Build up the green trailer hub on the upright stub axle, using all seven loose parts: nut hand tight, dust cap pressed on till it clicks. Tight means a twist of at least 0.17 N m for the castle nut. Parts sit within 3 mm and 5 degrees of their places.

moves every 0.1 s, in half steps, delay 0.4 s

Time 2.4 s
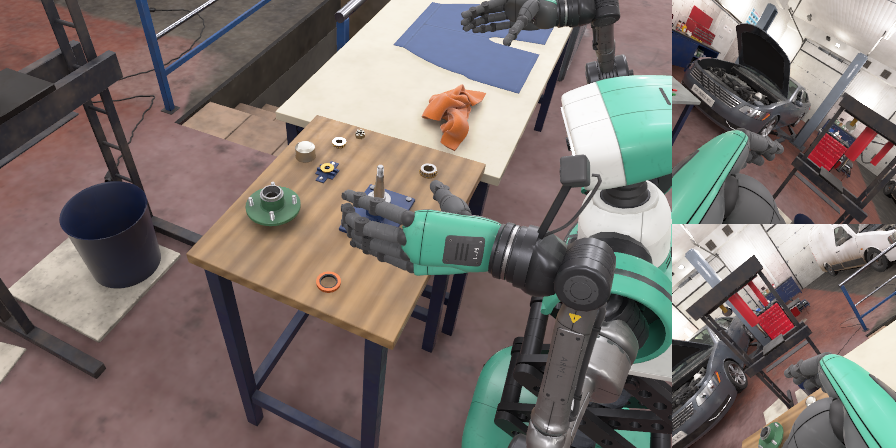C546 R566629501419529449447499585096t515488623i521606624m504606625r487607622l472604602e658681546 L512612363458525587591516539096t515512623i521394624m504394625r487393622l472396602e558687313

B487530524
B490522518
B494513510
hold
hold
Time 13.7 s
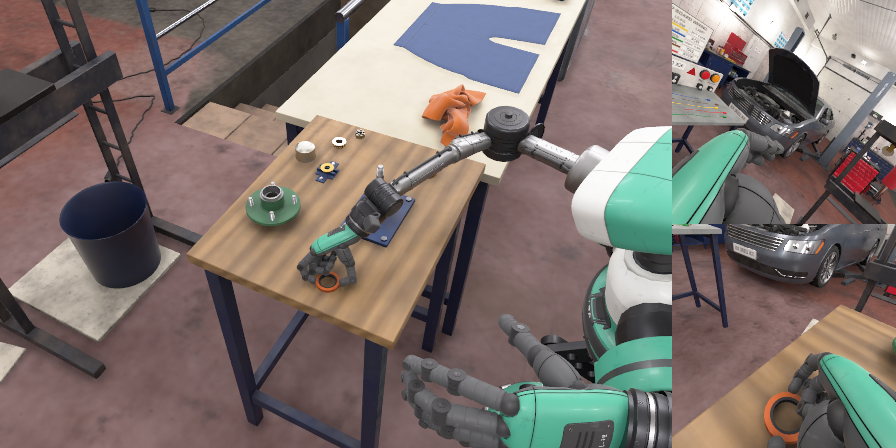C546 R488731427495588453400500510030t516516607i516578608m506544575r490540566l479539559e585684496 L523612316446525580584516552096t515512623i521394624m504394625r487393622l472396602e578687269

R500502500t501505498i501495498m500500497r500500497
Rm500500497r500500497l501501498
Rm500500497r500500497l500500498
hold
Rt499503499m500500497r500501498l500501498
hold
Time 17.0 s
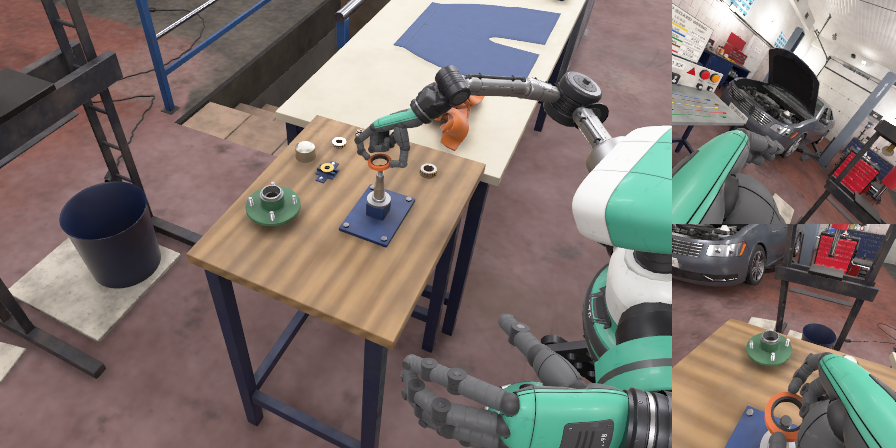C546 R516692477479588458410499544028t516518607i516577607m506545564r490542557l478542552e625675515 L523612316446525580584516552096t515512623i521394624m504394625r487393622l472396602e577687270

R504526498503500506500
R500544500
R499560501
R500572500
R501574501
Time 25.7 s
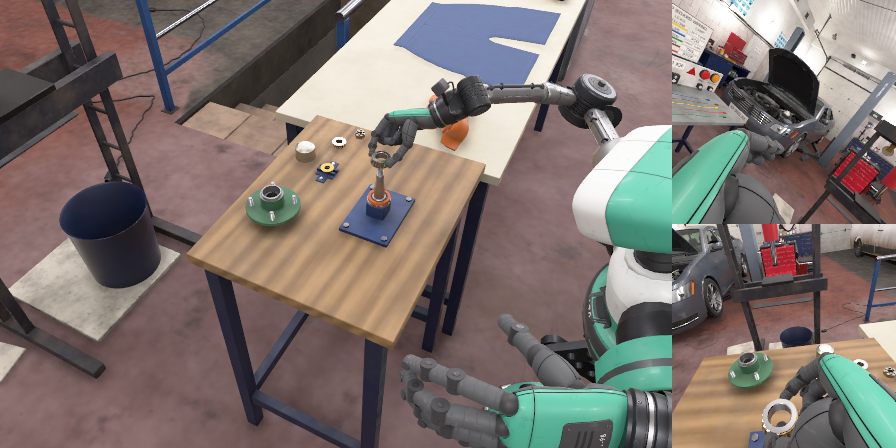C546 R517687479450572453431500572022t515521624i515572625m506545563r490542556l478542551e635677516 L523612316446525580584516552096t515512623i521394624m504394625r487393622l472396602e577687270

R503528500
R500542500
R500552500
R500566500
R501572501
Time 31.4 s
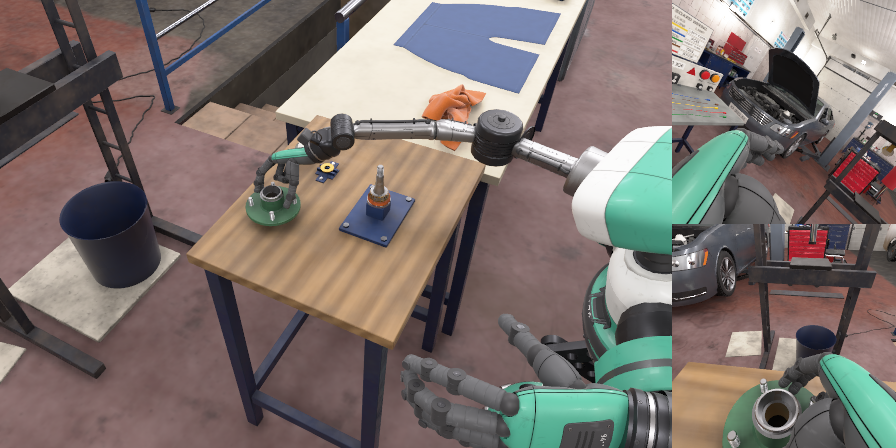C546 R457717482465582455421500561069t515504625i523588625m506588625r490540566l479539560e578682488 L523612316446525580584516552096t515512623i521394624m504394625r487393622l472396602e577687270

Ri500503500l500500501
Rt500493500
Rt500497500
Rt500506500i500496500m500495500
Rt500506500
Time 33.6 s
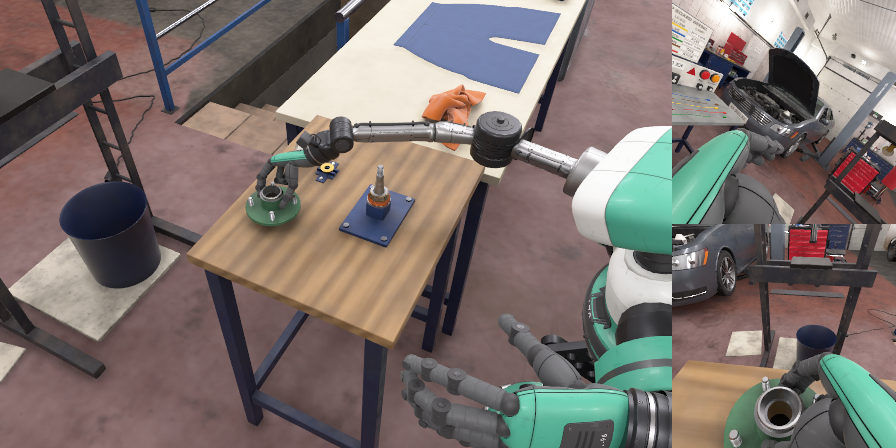C546 R456718481465582455421500561046t514516624i524576625m506577625r490540561l479540555e578682487 L523612316446525580584516552096t515512623i521394624m504394625r487393622l472396602e577687270

R518432498500502503500t508540487m500479493r500501499l500501499
R535414497500504503500
R552410496499504501500e545458540
R568410497500504500500t509540487r499501499e556458545
R580418495500506500500e565464548
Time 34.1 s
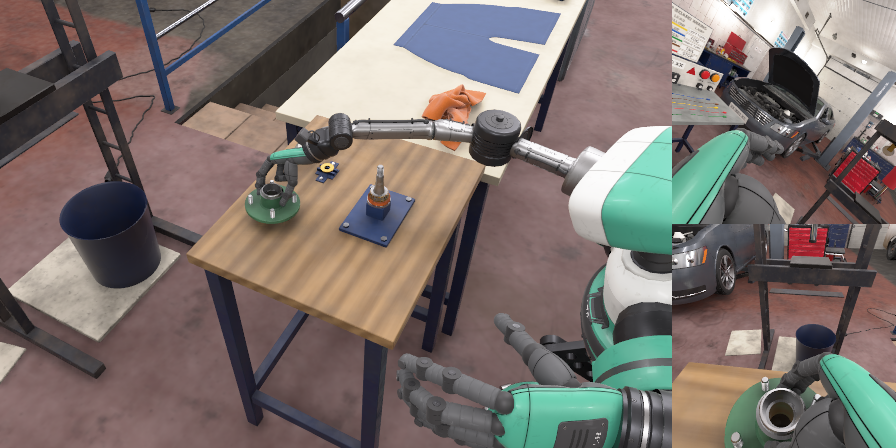C546 R456715482465582455421500562046t511516624i523576625m505577625r490541557l479541552e579680488 L522612317446525580584516552096t515512623i521394624m504394625r487393622l472396602e577687270

R590420493500506500500e573470547
R597428491500506500500e576478544
R600434491500504500500e573484539
R600440491499504499500e575488533
R603444491499504499500e576492529
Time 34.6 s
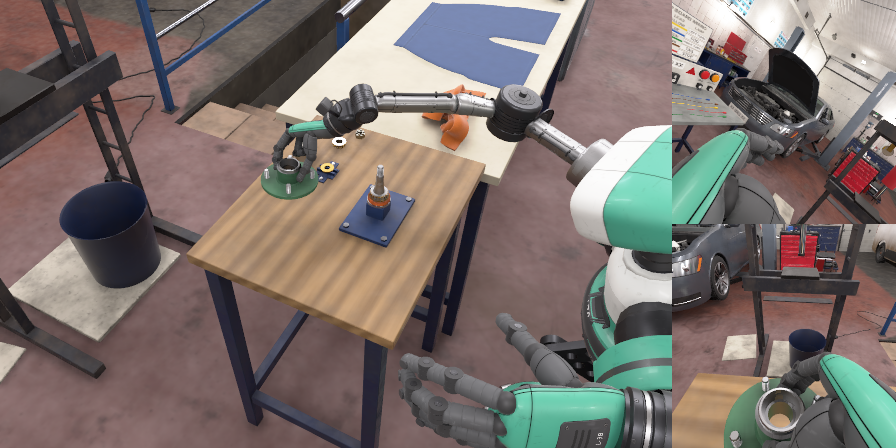C546 R470696481462582457424499565046t513516624i524576625m505577625r490542556l478542551e591671499 L522612317446525580584516552096t515512623i521394624m504394625r487393622l472396602e577687270

R606452490500504500500e576498526
R600466491500504500500e569508522
R587476493499504499500e563508517
R572484495499504499500e552508512
R555490496e541508508
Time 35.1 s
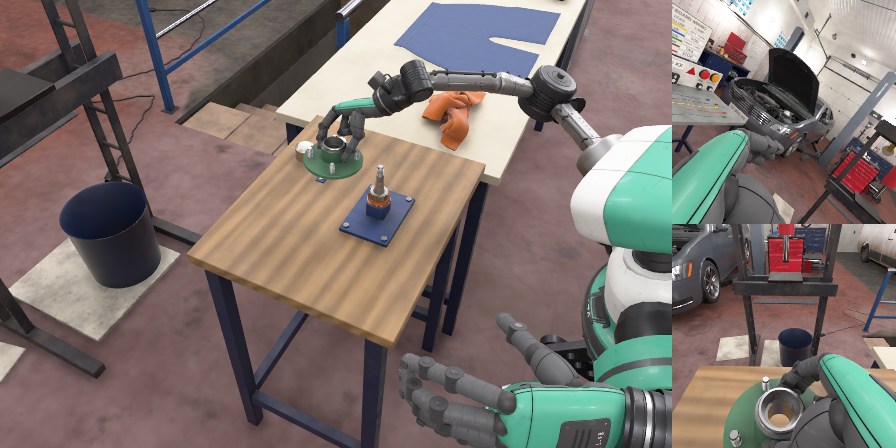C546 R495681480460582459428499569046t514515624i523576625m505577625r490542556l478542551e610667509 L523612317446525580584516552096t515512623i521394624m504394625r487393622l472396602e577687270

R538494497
hold
hold
hold
hold
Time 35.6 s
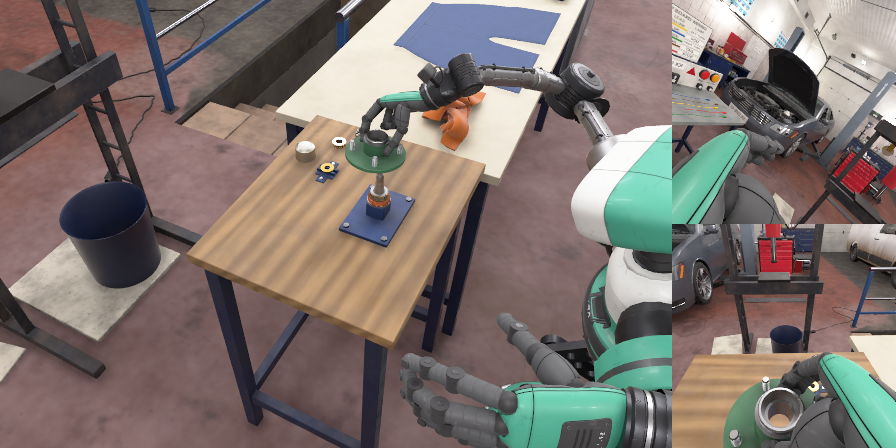C546 R516678479458582461431499572046t514515624i523576625m505577625r490542556l478542551e626670514 L523612317446525580584516552096t515512623i521394624m504394625r487393622l472396602e577687270

hold
R506490500
R507488498
R507486498
hold
hold
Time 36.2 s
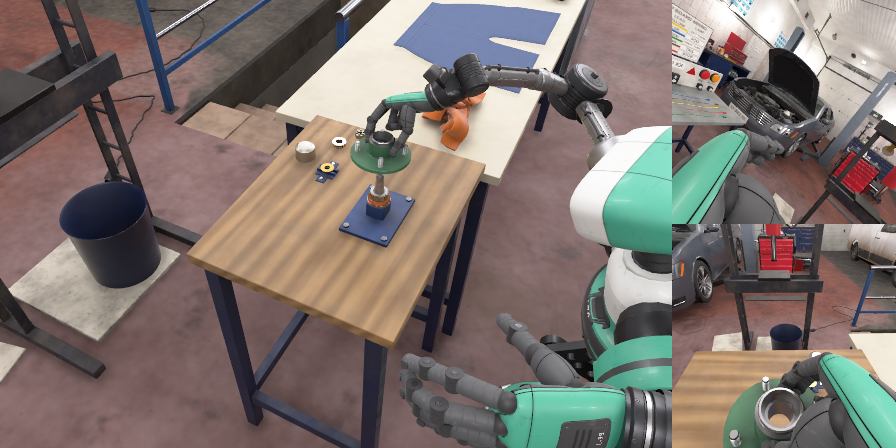C546 R517678479459582460431500572046t514515624i523576625m505577625r490542556l478542551e627670514 L523612317446525580584516552096t515512623i521394624m504394625r487393622l472396602e577687270

hold
R504492501503500497500
R504496501505500494500
R503508500505500494500
R503522500
R503542500501502499500
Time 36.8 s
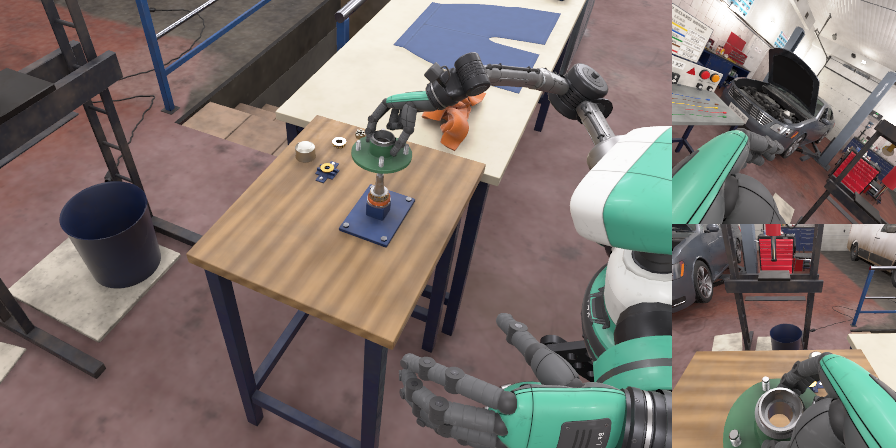C546 R518678478459582460431500572046t514515624i523576625m505577625r490542556l478542551e627670514 L523612317446525580584516552096t515512623i521394624m504394625r487393622l472396602e577687270

R504554501
R506560500
R504558498
R504548498
R504534498
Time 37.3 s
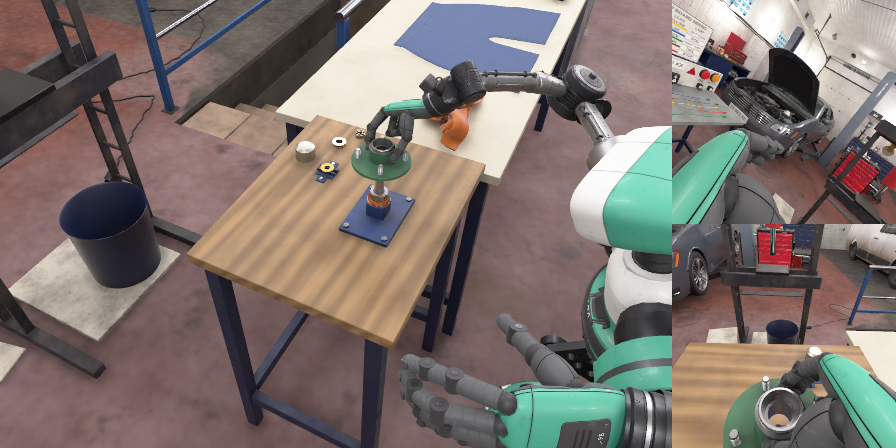C546 R518685479462585463431500572046t514515624i523576625m505577625r490542556l478542551e627671514 L523612317446525580584516552096t515512623i521394624m504394625r487393622l472396602e577687270

R504520501
R504510501
R504500498
R504496498
hold
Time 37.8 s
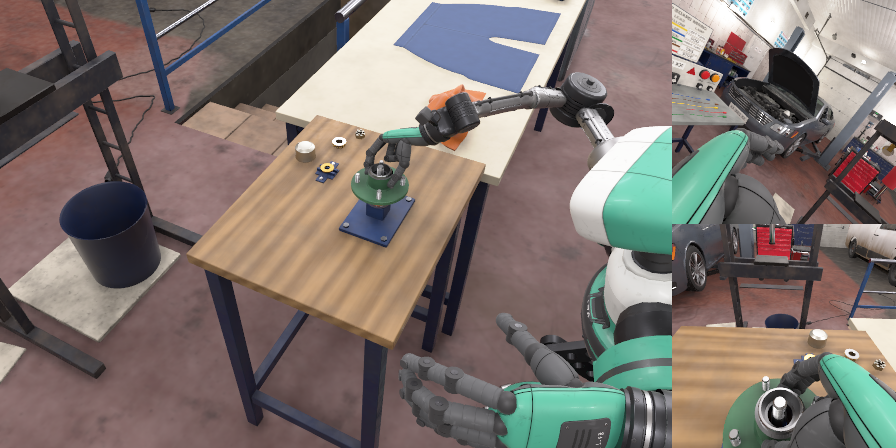C546 R518701479462585463431500572046t514515624i523576625m505576625r490542556l478542551e629677516 L522612317446525580584516552096t515512623i521394624m504394625r487393622l472396602e577687270

hold
R503500500t503522496i499489498m500490497
R503496500t499500500i499500500m500499500
R506486500t500499500i500501500m500501500
R506474503t500499500i500501500m500501500e504490501
R510456509500502500500t501499500i500501500m500502500e504484498
R512444519500508500500t500498500i500502500m500502500
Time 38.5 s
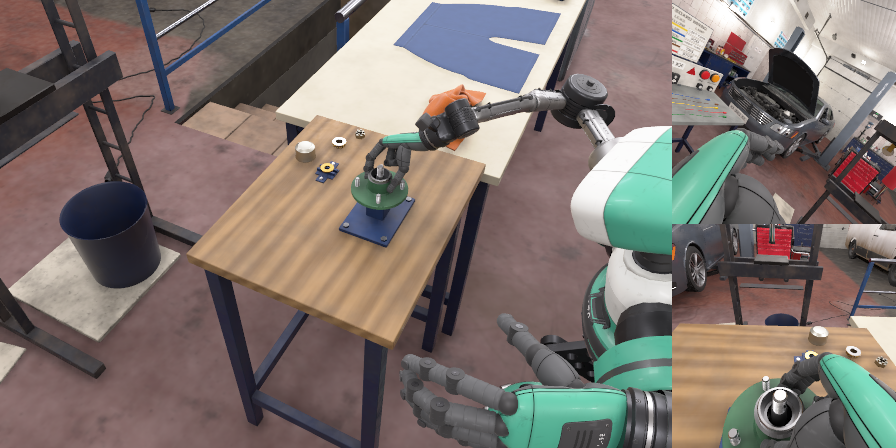C546 R518703479461585463431500572047t515515625i524576625m505577625r490542556l478542551e630677516 L523612316446525580584516552096t515512623i521394624m504394625r487393622l472396602e577687270

R507462546499520499500t500493499i500508500m500508500r500500503l500499501
R495488571497532500500t500491500i500511500m501511500r500499504l501497503
R487510583499538501500i500507500m501507500r501497504l501498505
R483518582500538503500t500498500r500499505
R481522577500538503500r500500504l500500502
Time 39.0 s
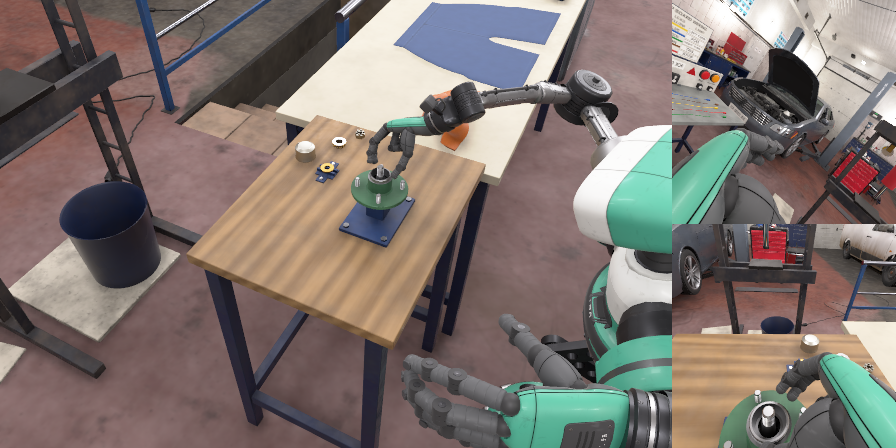C546 R519693482459584465434500575053t515512625i524580625m505580626r490542556l478542551e631675515 L523612316446525580584516552096t515512623i521394624m504394625r487393622l472396602e577687270

R480524576500538503500r500501503l500500502
R478528578500538503500r500500502
R477530576500540503500r500500502l500500502e466494496
R478532575501540501500e467492495
R477532573501538501500l501500502
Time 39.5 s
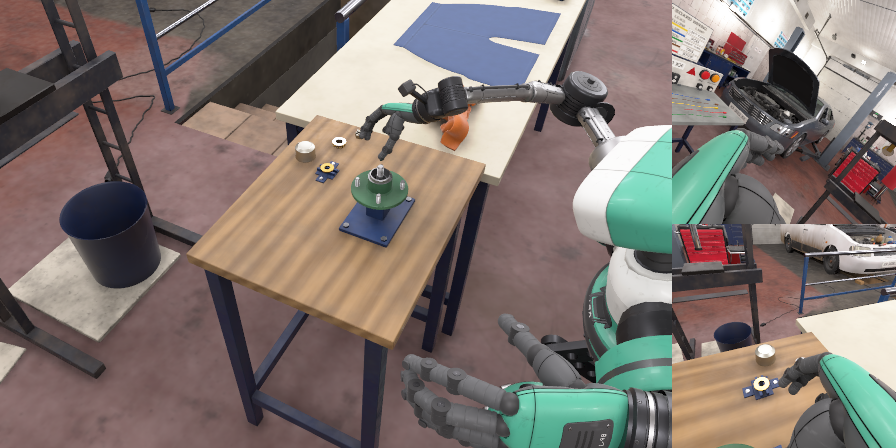C546 R514697504449583479463500593069t515505624i524588626m506589626r490541563l479539557e629675515 L523612316446525580584516552096t515512623i521394624m504394625r487393622l472396602e577687270

R475534572500538503500
R472536569502538504500
R472542567503538503500
R473544562501538501500
R476540548501532501500
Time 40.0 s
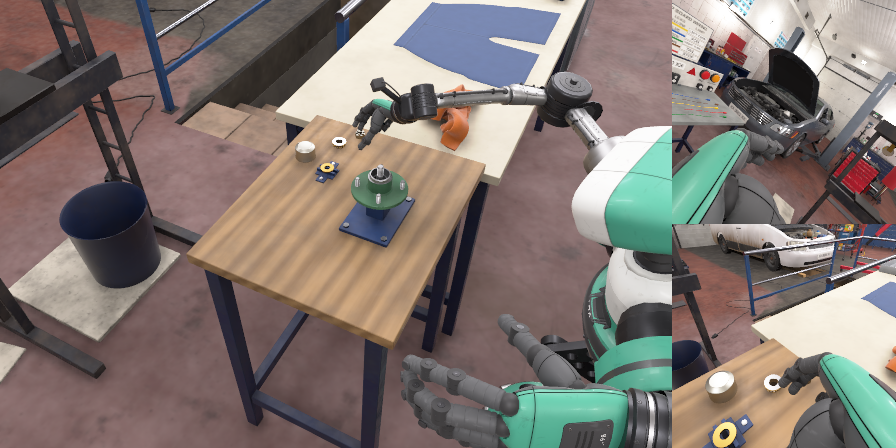C546 R507705525443582498497500600068t515505624i524588626m506589626r490541566l479539559e620675514 L523612316446525580584516552096t515512623i521394624m504394625r487393622l472396602e577687270

R480534531501524501500
R489520515501514501500
hold
hold
hold
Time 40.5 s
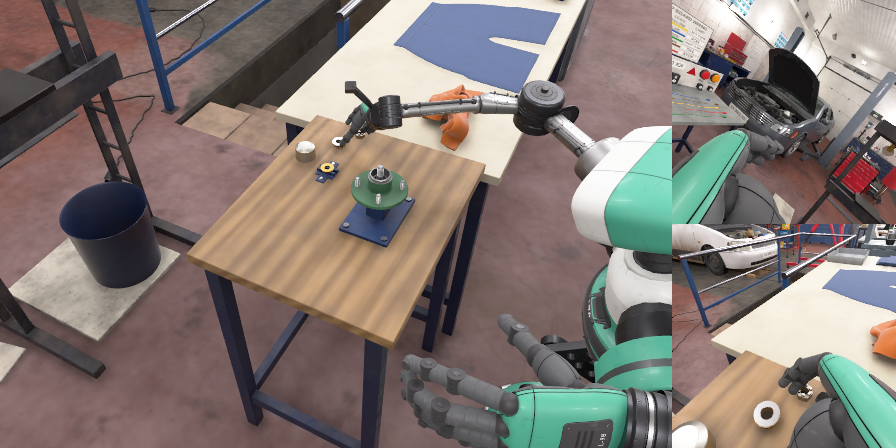C546 R500716541444581517529500596068t515505624i524588626m506589626r490541566l479539560e606677509 L523612316446525580584516552096t515512623i521394624m504394625r487393622l472396602e577687270

hold
hold
R499500501
R499502501
hold
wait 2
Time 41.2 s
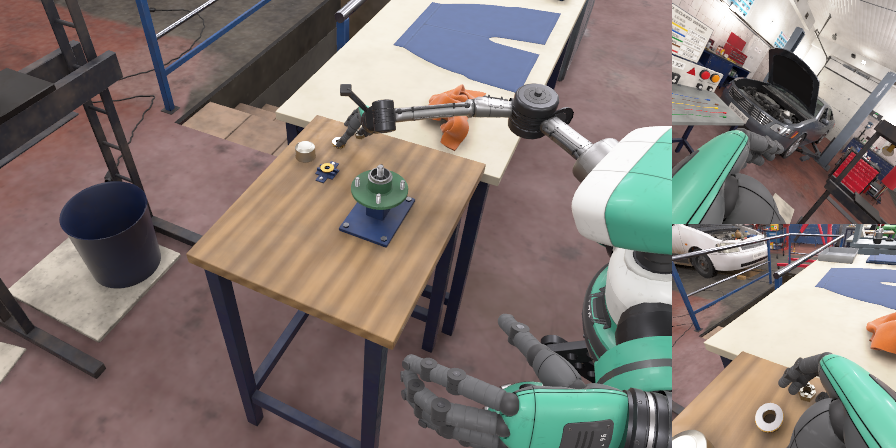C546 R499718542445581519533500595068t515505624i524588626m506589626r490541566l479539560e602678507 L523612316446525580584516552096t515512623i521394624m504394625r487393622l472396602e577687270

R500498500i500501500m500499500
Rt500497501i498505501m499490498
Rt500490500i495511500m499469483
Rt500486499i493514498m499461464
Rt500487498i494511497m501470455
Ri498506498m500487469
Ri498502499m501497487
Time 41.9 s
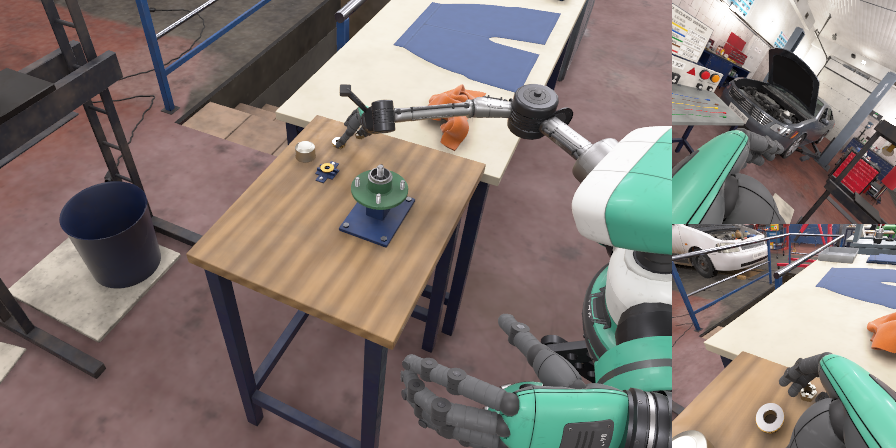C546 R498718542445581519533500595069t515503625i522592626m506581624r490541566l479539560e602678507 L523612316446525580584516552096t515512623i521394624m504394625r487393622l472396602e577687270

Rm500499496
Ri499500500
hold
hold
hold
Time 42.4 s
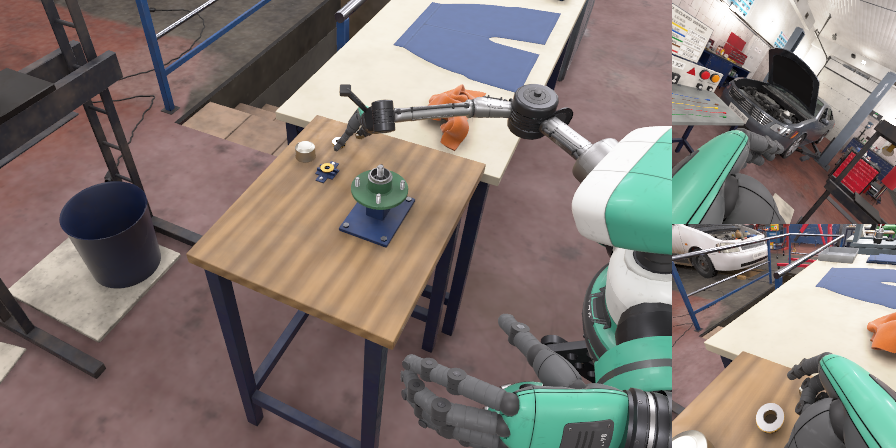C546 R498718542445581519532500595072t515488623i515605623m506544576r490541566l479539560e602678507 L523612316446525580584516552096t515512623i521394624m504394625r487393622l472396602e577687270

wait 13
R497506503t500509502i500489502
R495512506t500515501i500483500
R492514506t500515499i500484495e491498495
R493514507t500511494i500487487
R493514507t500510488i501489485
R495514509t501510485i500496493
R493514507t500505491i501497495
R493514507t500503495i500500499
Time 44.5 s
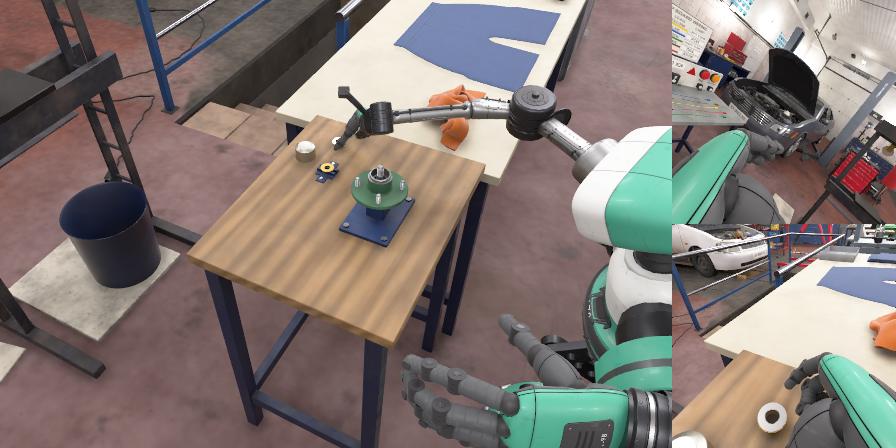C546 R497721543445581519532500595049t515502624i515588623m506543575r490541566l479539560e601678507 L523612316446525580584516552096t515512623i521394624m504394625r487393622l472396602e577687270

R493514507t500505500i501495499m500500498r500500499l500500499
R495514506t500502498i500499499m500501500r500499500
R493516505t500505499i500496499m500500499r500500499
R493514505t501500498i500502499m500500501r500500501
R493514505l500500501
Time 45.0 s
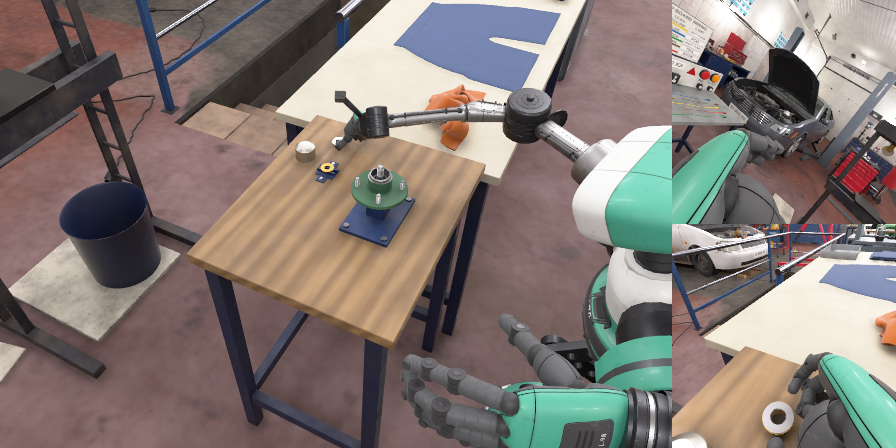C546 R495725545445581519532500595031t515514609i516578608m506543575r490541566l479539560e598680505 L523612316446525580584516552096t515512623i521394624m504394625r487393622l472396602e577687270

R493514505i500502500
R496508502t500499500
hold
hold
R500500500
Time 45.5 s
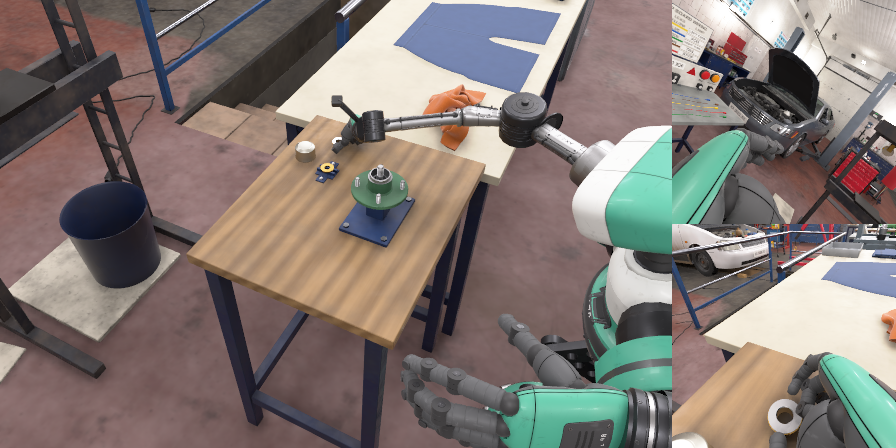C546 R493729547445581519532500595027t516518607i516576608m506543574r490540566l479539559e596682504 L523612316446525580584516552096t515512623i521394624m504394625r487393622l472396602e577687270

Rt500503500i500497500
Rt500506500i500495500
Ri501495500
Ri501495500
Rt500497500i500499500
Rt500499499i500498499m500500499r500500499l500500499
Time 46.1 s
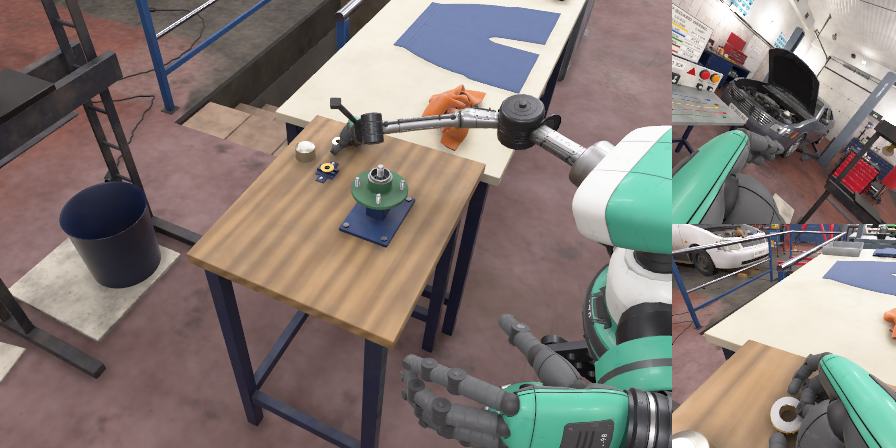C546 R493730547445581519533500595026t516519607i516575608m506543574r490540566l479539560e595682503 L523612316446525580584516552096t515512623i521394624m504394625r487393622l472396602e577687270

Rt500503498i500496498m501500497r500500497l501500497
Rt500503499
R500498500t501504499i501495499m500500497r500500497l501500497
R500490500m500500497r500500497l501500497
R500482500t501504499m500500497r500500497
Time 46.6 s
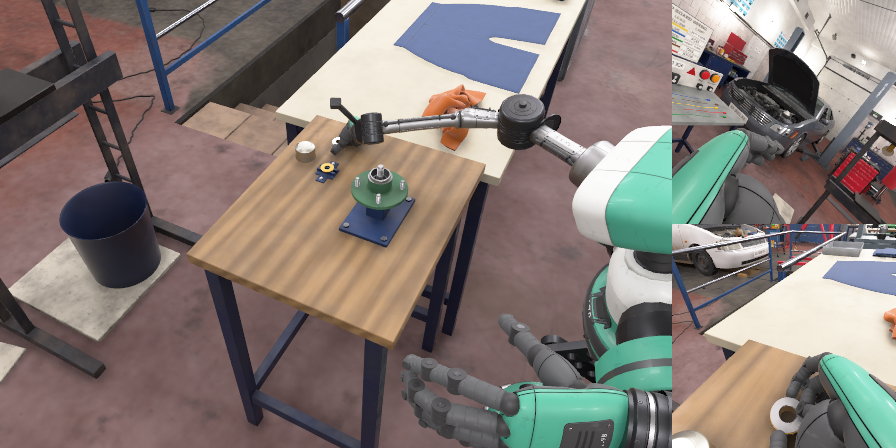C546 R493730547445581519532500595022t516520606i517571607m506543574r490540566l479539559e595682503 L523612316446525580584516552096t515512623i521394624m504394625r487393622l472396602e577687270

R501472499t500504499i501495499m500500497r500500497l500500498
R503464494500498500500m500500497r500500497l500500498
R509446478500488500500t499502500i500497499m500500497r500501498l500501498
R515428462500476500500t499501500m500501499l500501500e548468524
R520422445500470500500r499501500
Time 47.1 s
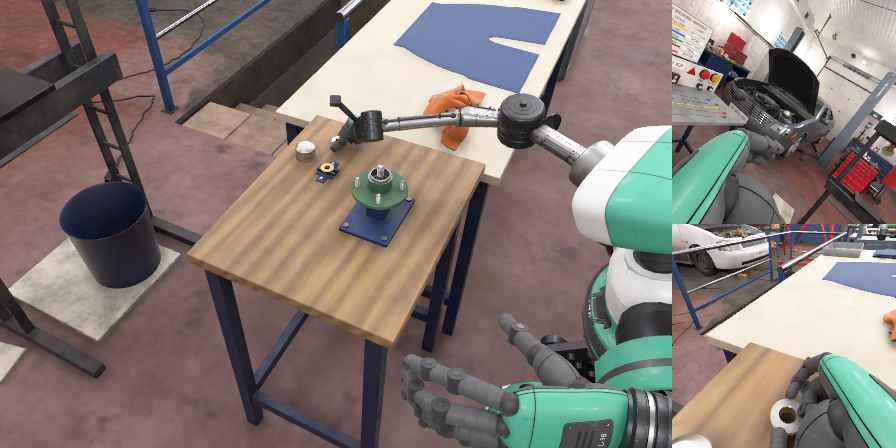C546 R493728547445581519532500595019t517522606i517570608m506543569r490540561l480539555e595682503 L523612316446525580584516552096t515512623i521394624m504394625r487393622l472396602e577687270

R523426432500468500500t500502499m500500501r499501501
R524436422500466500500i501496499
R524440417500466500500t500503499r500501500
R525446415499466499500i501495498m500501499r500501498l500501499
R527450414499466499500i501494498m500501498l500501498e537488509
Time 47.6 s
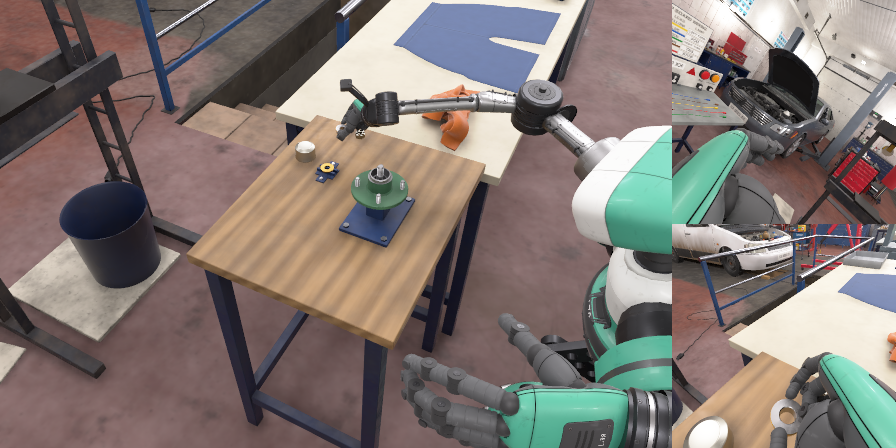C546 R496711537442581510516499599019t517523607i517570608m506544566r490541559l479540554e604676508 L523612316446525580584516552096t515512623i521394624m504394625r487393622l472396602e577687270

R528454409500466500500m500500497r500501498e536488508
R528458407500466500500t500504498m500500498r500501498e533492505
R526464405499464499500m500500498l500501499e527496506
R528468404499464499500e520498502
R529478402499466499500e520498502
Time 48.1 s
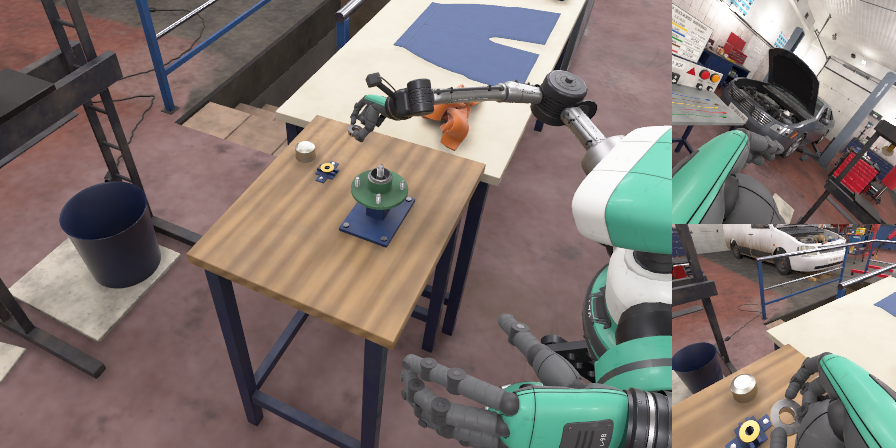C546 R504697515442581492486499599020t517523607i517569608m506545565r490542558l478541552e616673513 L523612316446525580584516552096t515512623i521394624m504394625r487393622l472396602e577687270

R528486404499468499500e514496502
R523494415499472501500
R518500435500478500500
R511504464499486499500
Rt500503499i500495498
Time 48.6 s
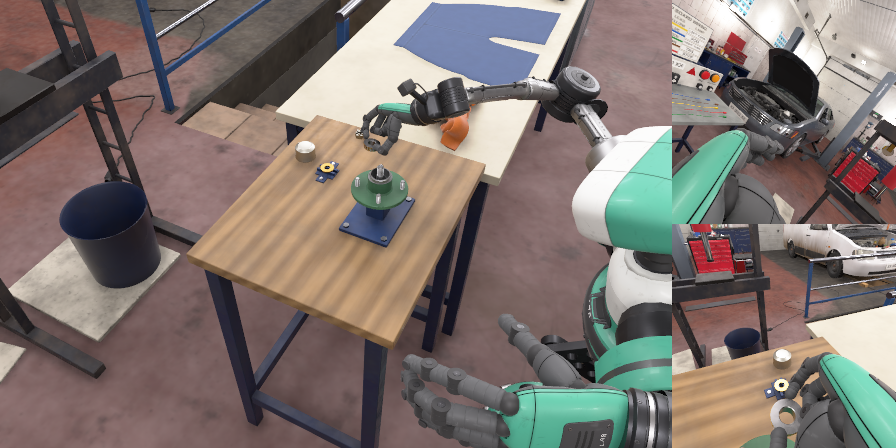C546 R512689489447581475456499590019t517523607i517570608m506545563r490543556l478542551e623672514 L523612316446525580584516552096t515512623i521394624m504394625r487393622l472396602e577687270

Rt500501499i500497499m500500501r500500501l501499501
Rm500500503r500499502l501499502
Rm500500504r500499503l501499502
R500500500506500497500l500499502
R500502500511500494500
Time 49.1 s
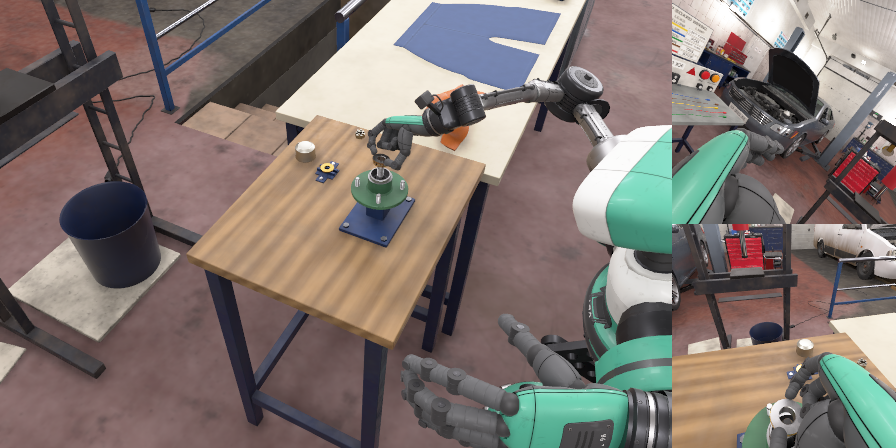C546 R516689477451581468445500583020t517523607i517569608m506545563r490543556l478542551e625672514 L523612316446525580584516552096t515512623i521394624m504394625r487393622l472396602e577687270

R500504500512500492500
R500506500511500494500
R500508500507500495500
R500512500
R500514500t499501499m500499501r500499501l501500501
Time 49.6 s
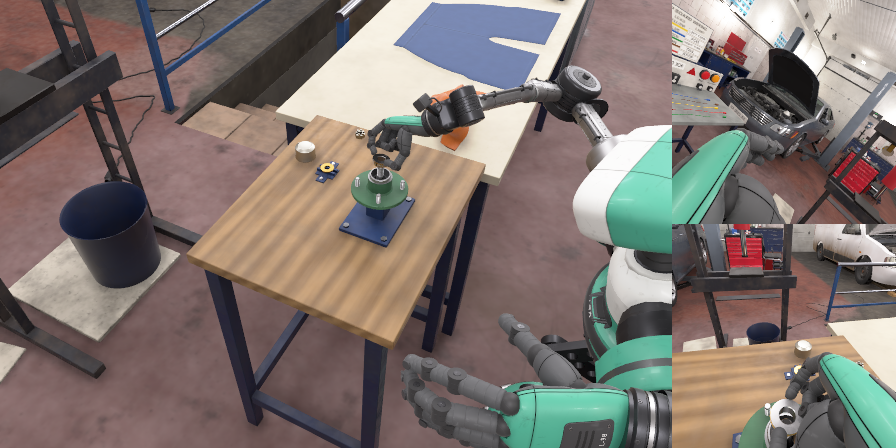C546 R516689478453584472445497583020t517523607i517570608m506545567r490542559l478540554e624671514 L523612316446525580584516552096t515512623i521394624m504394625r487393622l472396602e577687270

R500516500
R500520500
R500522500
R500522500
R500520500
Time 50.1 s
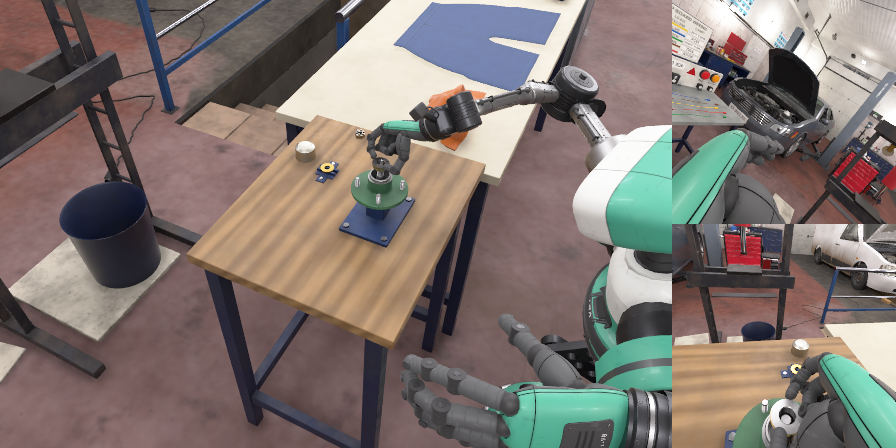C546 R516692478455586475444495583019t517523607i517570608m506544567r490541560l479540555e622671514 L523612316446525580584516552096t515512623i521394624m504394625r487393622l472396602e577687270

R501512501
hold
R500500500
R500500500
Rt500501500
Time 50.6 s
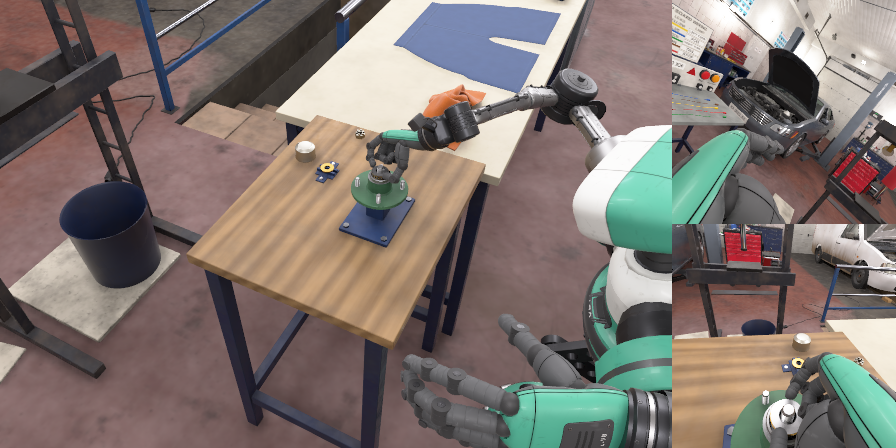C546 R516698478455586475444495583019t517522606i517570608m506544568r490541560l479540555e622673514 L523612316446525580584516552096t515512623i521394624m504394625r487393622l472396602e577687270

R501496501i500499500
R501494501t500499500i500501500
R504488504t500498500i500502500
R509480508t500497500i500503500
R513462525500506500500t499495500i499507499m500500502r500500502l500500502
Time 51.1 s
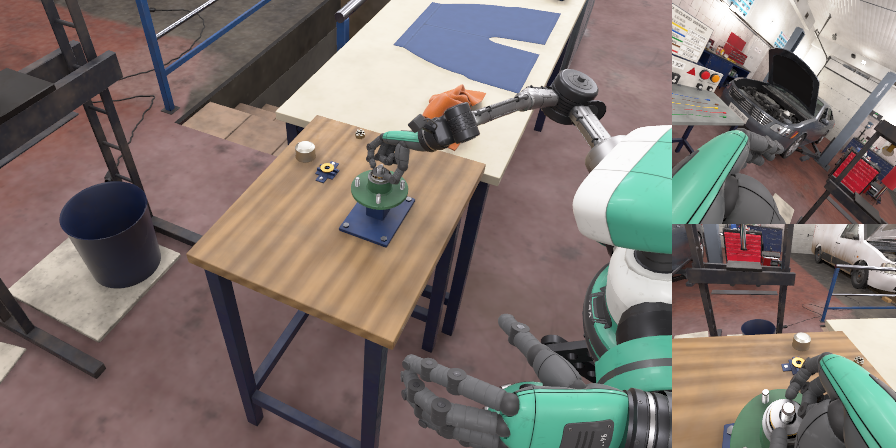C546 R516698478455586475444495583019t517522607i517569608m506544568r490541560l479540555e623673514 L523612316446525580584516552096t515512623i521394624m504394625r487393622l472396602e577687270

R512454546499510501500m500500504
R494476570496514502500m500500505r500500503e511494497
R470506586496516502500i500501500m500500504l500500502
R453532587496518502500r500500502
R447550582497518503500r500500502
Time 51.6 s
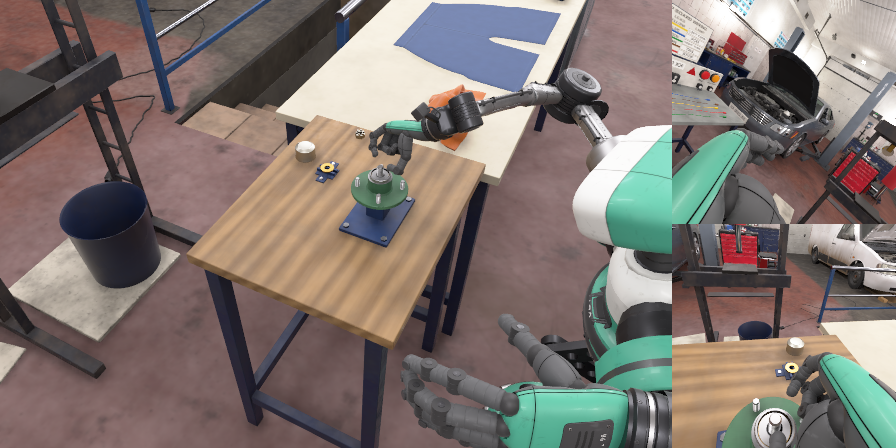C546 R518692482455586476447495585026t516518607i516575608m506543569r490541562l479540556e624673514 L523612316446525580584516552096t515512623i521394624m504394625r487393622l472396602e577687270

R444560576499518501500l500499501
R444564571497518503500r500499501
R444570562497518503500e454508491
R446574554499518504500l501500501e451508488
R455566538499516504500
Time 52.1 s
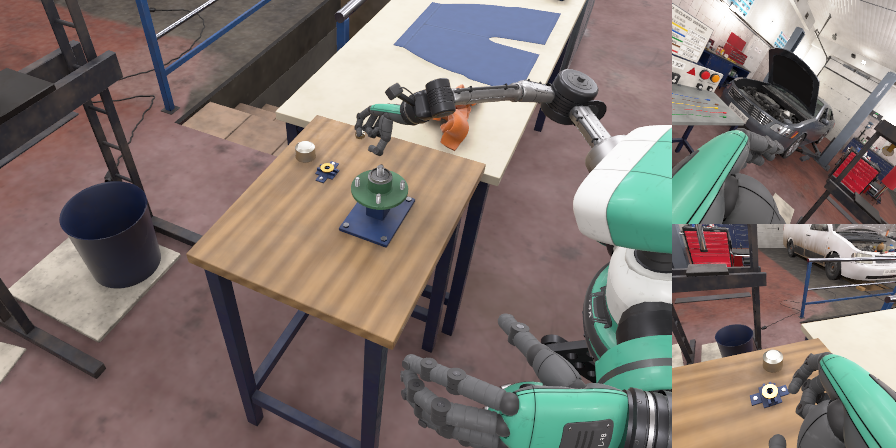C546 R507698503450584480460498592029t516517607i516577607m506543574r490541565l478540558e623674514 L523612316446525580584516552096t515512623i521394624m504394625r487393622l472396602e577687270

R467554521499512501500
R482534508499508501500
R494512500
R501500499501500501500
hold
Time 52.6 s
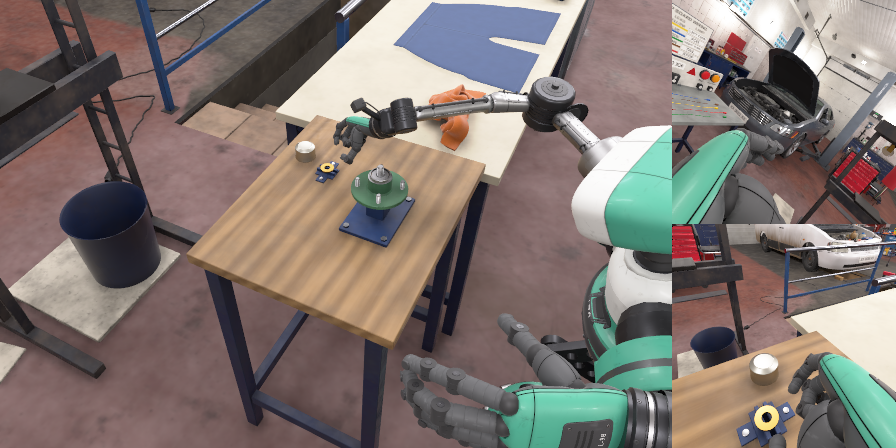C546 R493715517446583485474500596029t516517607i516577607m506543574r490540566l479539560e612676511 L523612316446525580584516552096t515512623i521394624m504394625r487393622l472396602e577687270

R499502499t500502500i500498500
R492510500t500503499i500497499l500500499
R483522501t500501500i500499500l500499500
R479530500
R477534498
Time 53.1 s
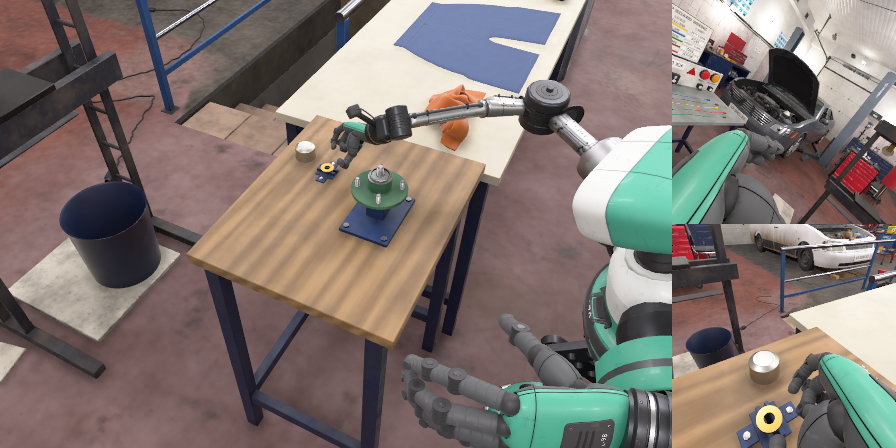C546 R492718517446583487476500597029t516517607i516577607m506543574r490540566l479539560e609678511 L523612316446525580584516552096t515512623i521394624m504394625r487393622l472396602e577687270

R482530500
R486524498l500501500
R493512499
hold
R500500500
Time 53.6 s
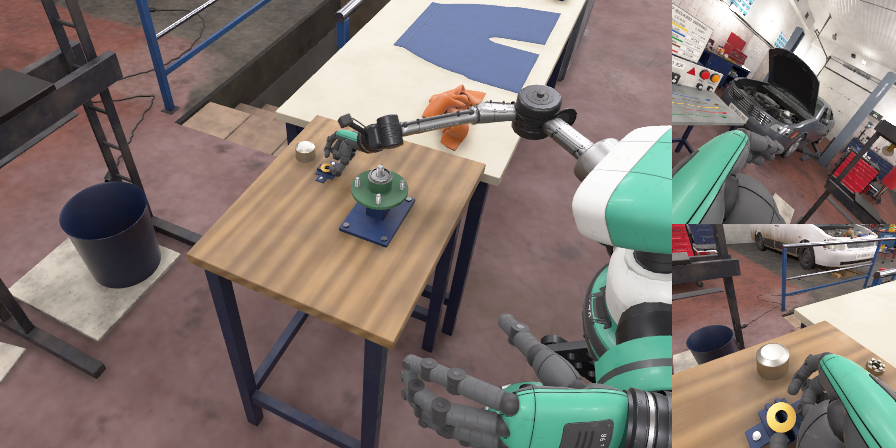C546 R487725517446583486476500597026t516518607i516576607m506543574r490540566l479538560e605680509 L523612316446525580584516552096t515512623i521394624m504394625r487393622l472396602e577687270

hold
Rt501503499i500497500
Rt501505499i500495500
Rt501505500i501495500
Ri501495500
Ri500495500
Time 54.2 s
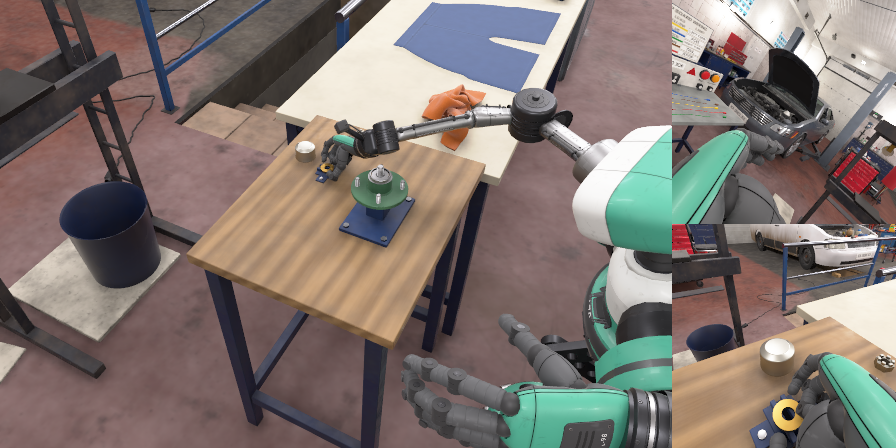C546 R485728517446583486476500597026t516518607i516576607m506543574r490540566l479539560e603681508 L523612316446525580584516552096t515512623i521394624m504394625r487393622l472396602e577687270

Ri500495500
Rt500503500i500495500
Rt500500499i500499499
Rt500503498i500497498m500500498r500501498l500500498
Rt500504498i501496498m500500497r500500497
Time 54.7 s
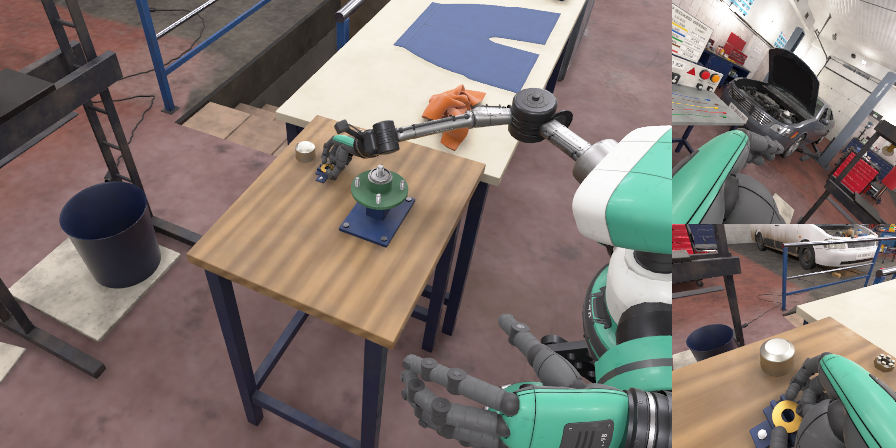C546 R485728517446583487476500597017t517524607i517568608m506543574r490540566l479539560e603681508 L523612316446525580584516552096t515512623i521394624m504394625r487393622l472396602e577687270

R500498500m500500497r500500497l501500497
R500490500t500504499i501494498m500500497r500500497
R500480500m500500497r500500497l501501498
R501466499m500500497r500500497l500500498
R503454497500496500500e509482502
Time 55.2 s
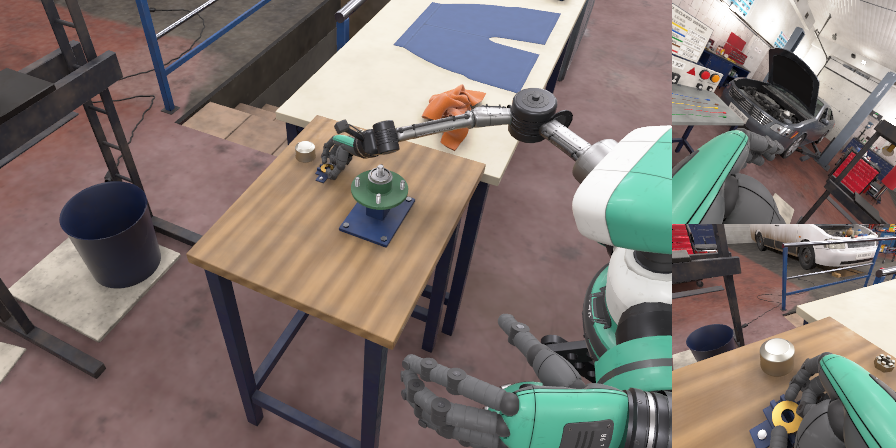C546 R485728517446583487476500597017t517524607i517568608m506544571r490540563l479539558e603681508 L523612316446525580584516552096t515512623i521394624m504394625r487393622l472396602e577687270

R508430491500488500500t500504498m500500497r500501497l500500498e514472505
R516408482500480500500e525470509
R527400468500476500500m500500497l500501498e536470511
R534408453500474500500m500501498r499501498l500501498
R544420440500476500500
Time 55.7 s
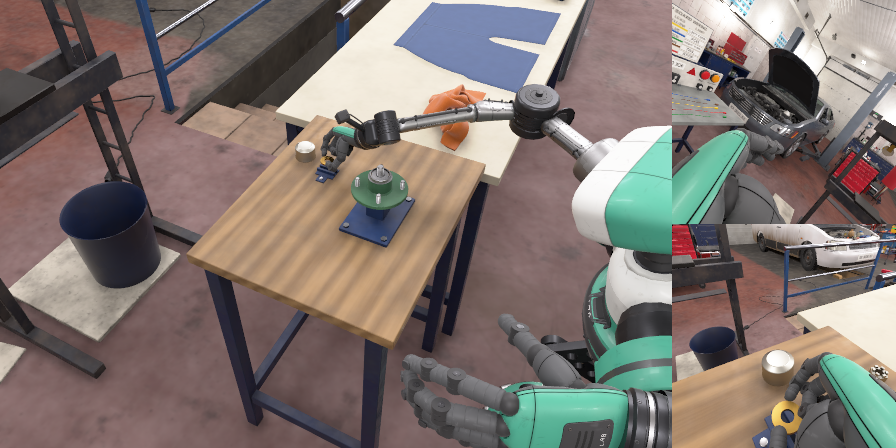C546 R486720516446583485474500596016t517524607i517567608m506544567r490540560l479540555e603679508 L523612316446525580584516552096t515512623i521394624m504394625r487393622l472396602e577687270

R550434429500476500500
R555450421499474499500m500501499r500502499l500501499
R561464415499474499500
R564478412499474499500
R562494413499476499500
